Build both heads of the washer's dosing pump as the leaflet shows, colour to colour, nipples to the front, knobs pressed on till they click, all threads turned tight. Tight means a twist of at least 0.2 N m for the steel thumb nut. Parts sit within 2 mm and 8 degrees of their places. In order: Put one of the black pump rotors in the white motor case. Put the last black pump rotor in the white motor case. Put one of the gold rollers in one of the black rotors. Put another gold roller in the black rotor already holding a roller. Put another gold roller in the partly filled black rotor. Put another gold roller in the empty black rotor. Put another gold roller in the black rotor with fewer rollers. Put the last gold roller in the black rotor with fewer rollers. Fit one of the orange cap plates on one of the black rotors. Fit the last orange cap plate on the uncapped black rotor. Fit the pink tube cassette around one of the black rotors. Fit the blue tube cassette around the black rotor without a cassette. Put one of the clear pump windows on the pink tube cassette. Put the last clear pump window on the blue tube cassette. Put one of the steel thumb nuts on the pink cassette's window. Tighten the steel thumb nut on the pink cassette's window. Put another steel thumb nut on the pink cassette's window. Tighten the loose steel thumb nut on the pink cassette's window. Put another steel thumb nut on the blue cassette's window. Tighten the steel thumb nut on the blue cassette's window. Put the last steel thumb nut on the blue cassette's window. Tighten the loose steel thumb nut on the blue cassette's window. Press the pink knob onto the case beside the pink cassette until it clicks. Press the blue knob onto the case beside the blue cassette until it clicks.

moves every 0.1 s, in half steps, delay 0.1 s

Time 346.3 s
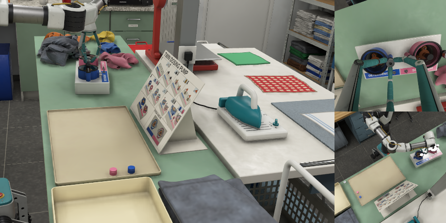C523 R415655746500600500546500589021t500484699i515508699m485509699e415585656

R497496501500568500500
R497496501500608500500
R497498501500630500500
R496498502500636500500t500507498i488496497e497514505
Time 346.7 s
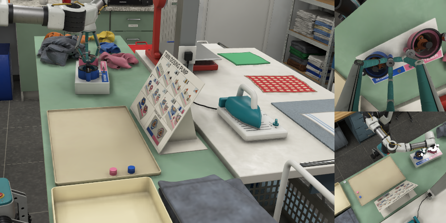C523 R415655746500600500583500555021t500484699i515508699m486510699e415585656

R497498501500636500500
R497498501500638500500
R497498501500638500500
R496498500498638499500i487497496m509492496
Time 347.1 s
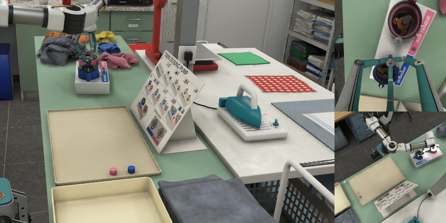C523 R415655746500600500598500479021t500484699i515508700m486509699e414587657

R496498500498638499500
R496498500498638499500
R496498500500638500500t500509497i485496495m511491496
R496498500500638500500t500510497i484495494m513490495
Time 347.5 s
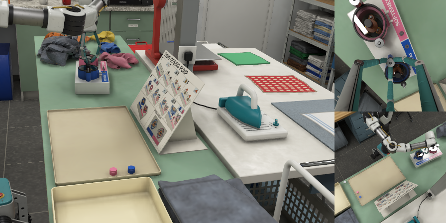C523 R415655746500600500552500415021t500484699i515508700m486509699e414589657

R496498500500638500500t500511497i483495494e496520502
R496498500500636500500
R494498499500636500500m514490495
R494496499500636500500
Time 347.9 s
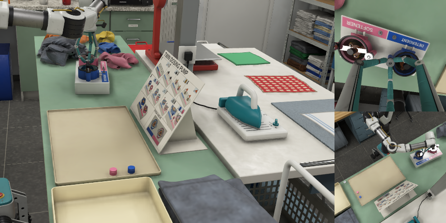C523 R415655746500600500475500403020t500484699i515508699m485508699e414591657

R494498499500638500500
R493498500500638500500
R495498501500638500500
R495498501499638502500
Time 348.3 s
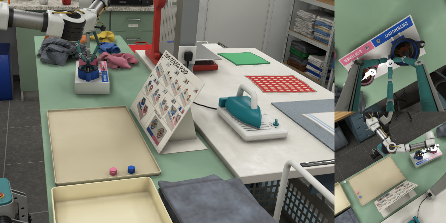C523 R415655746500600500413500451020t500483699i514508699m485508700e413593657

R495498501499638502500
R495498501499638502500e492522505
R495498501498638499500
R495498501500638500500
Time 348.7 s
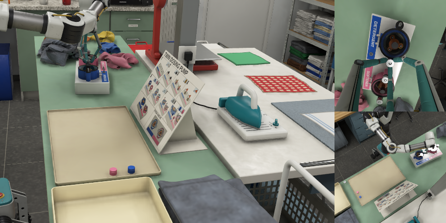C523 R415655745499600500404499530020t500484699i514508699m485508700e412597657

R495498501500638500500
R495498501500638500500
R495498501500638500500
R496498502498612499500t500509497i487497496m513493495
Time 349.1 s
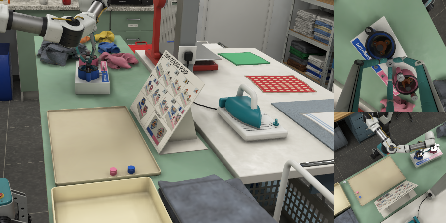C523 R415655745500600501455499589020t500484699i514508699m484508700e411600658

R496498502500570500500t500507498i489498497m511494496
hold
Rm512493496
Rt500509497i488497496m513493495
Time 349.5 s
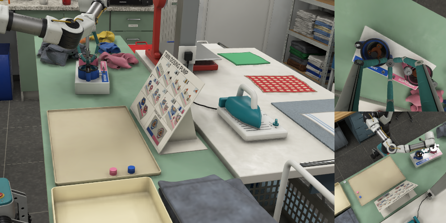C523 R415655746500600501485499599021t500484699i514509699m484508700e411601658

Rt500507498i489497497m512494496
Rt500506498i491498498m509495497
R496496502500492500500t500502499i497499499m503498499
R496498502500480500500t500499500i501500500m499500500
R497498501500442500500t500499500i501501500m499501500
R497498501500406500500t500499500i502501500m499502500
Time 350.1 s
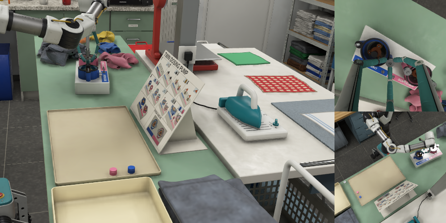C523 R415655746500600501478499598024t500481700i515509700m483508700e411600658

R497498501500378500500t500498500i502502500m499502500
R497498501500368500500t500496500i504502500m497502500
R497498501500366500500
R498498499500364500500m499501500e504488498
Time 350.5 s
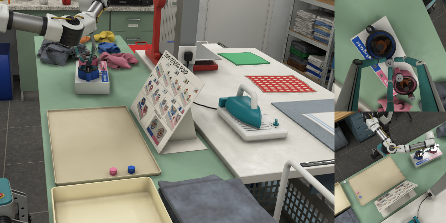C523 R415655746499600500421499561031t500478700i518511700m480511700e412597658

R498498499500364500500
R498498499501364498500
R497498501501364498500
R497498501500364500500
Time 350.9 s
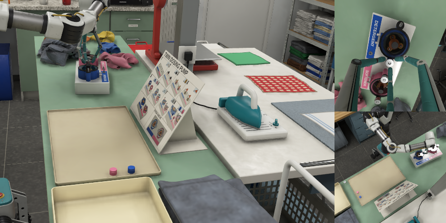C523 R415655746500600500401500487033t500477700i519511700m480512700e413594657

R497498501500364500500
R499496502500366500500
R497498501500366500500
R497498501500364500500
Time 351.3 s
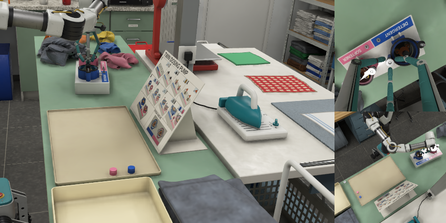C523 R415655746500600500440499420033t500477700i519511700m480512700e413591657

R496498502500364500500
R497496501500364500500
R497498501500364500500e502496497
R496498500500364500500
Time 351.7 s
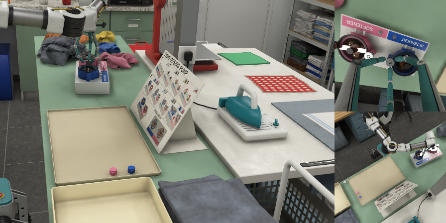C523 R415655746500600499515499401033t500477700i519511700m480512700e414589657

R497498501502364501500
R497496501500366500500
R497498501500366500500
R497498501500364500500
